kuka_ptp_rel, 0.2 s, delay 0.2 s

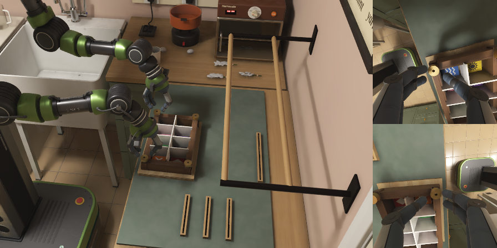R joints -12 14 82 -8 -58 -167, 606 -120 113, -4 0 -100, -100 -2 4, 30, tips 0 -24 146, 12 22 147, -12 23 147. L joints -10 14 81 8 -58 167, 606 120 112, -4 1 -100, 93 -36 -4, 30, tips 0 24 145, 12 -23 147, -12 -23 146. Torso joints 839. Base. Camera 851 -977 1091, -9 72 -69, 99 13 1

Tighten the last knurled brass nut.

R: PTP_REL {A1 0.12, A2 0.10, A3 -2.07, A4 0.51, A5 2.02, A6 -0.79}
R: GRIP(29.6)
L: PTP_REL {A1 -0.08, A2 0.19, A3 -2.18, A4 -0.41, A5 2.02, A6 0.67}
L: GRIP(29.2)
L: SET_thumb({thumb_x 0.0, thumb_y -1.1, thumb_z 0.0})
